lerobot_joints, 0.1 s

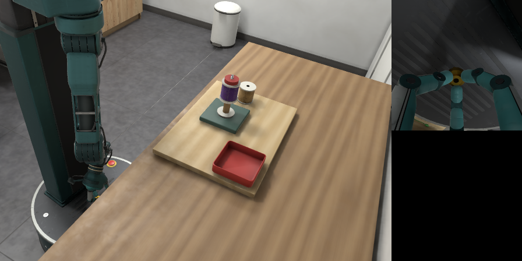R joints -131 -28 81 16 -91 20, 59 -22 312, 0 0 -100, -28 96 0, 16, tips 0 -16 150, 14 8 151, -15 9 151. Torso joints 411. Base. Camera 845 -594 1520, -38 65 -65, 82 57 9
{"j1.pos": -131.0, "j2.pos": -27.7, "j3.pos": 81.1, "j4.pos": 15.7, "j5.pos": -90.6, "j6.pos": 19.6, "grip.pos": 11, "thumb_x.pos": 0.0, "thumb_y.pos": -15.7, "thumb_z.pos": 150.0, "index_x.pos": 14.3, "index_y.pos": 8.3, "index_z.pos": 151.2, "middle_x.pos": -15.0, "middle_y.pos": 8.7, "middle_z.pos": 151.4, "t1.pos": 410.9, "forward.pos": 0.0, "left.pos": 0.0, "turn_left.pos": 0.0}

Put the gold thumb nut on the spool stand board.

{"j1.pos": -131.0, "j2.pos": -27.5, "j3.pos": 80.4, "j4.pos": 15.7, "j5.pos": -90.1, "j6.pos": 19.5, "grip.pos": 1, "thumb_x.pos": 0.0, "thumb_y.pos": -9.2, "thumb_z.pos": 146.7, "index_x.pos": 2.0, "index_y.pos": 0.9, "index_z.pos": 144.0, "middle_x.pos": -1.6, "middle_y.pos": 0.7, "middle_z.pos": 143.7, "t1.pos": 419.7, "forward.pos": 0.0, "left.pos": 0.0, "turn_left.pos": 0.0}
